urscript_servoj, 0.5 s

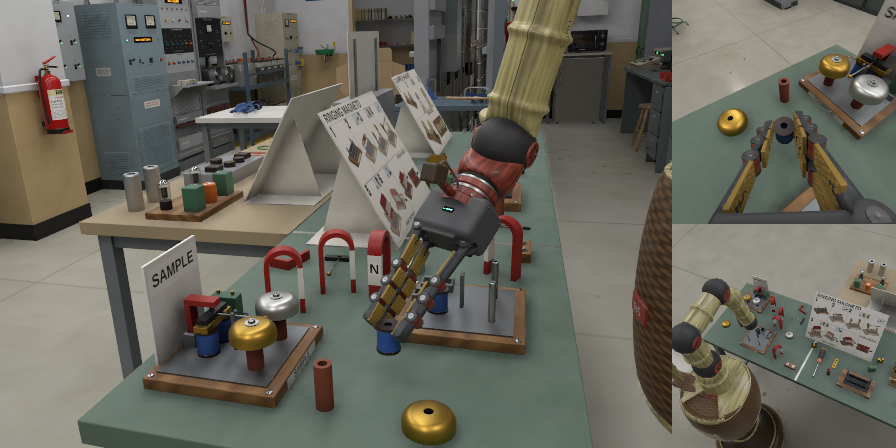R joints 1 -4 80 90 115 42 17, 520 160 71, 48 60 -65, 78 -62 1, 28. Torso joints 320. Base. Camera 444 798 400, 21 -93 -31, -98 -20 -5
servoj([0.0187, -0.0783, 1.3911, 1.5708, 2.0122, 0.7335, 0.2976])
rq_move(201)
set_torso([0.320])
set_base([0.000, 0.000, 0.0000])

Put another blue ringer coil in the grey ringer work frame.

servoj([0.3496, 0.0889, 1.0822, 1.5932, 1.1771, 0.9392, 0.4658])
rq_move(255)
set_base([0.000, 0.000, 0.0002])
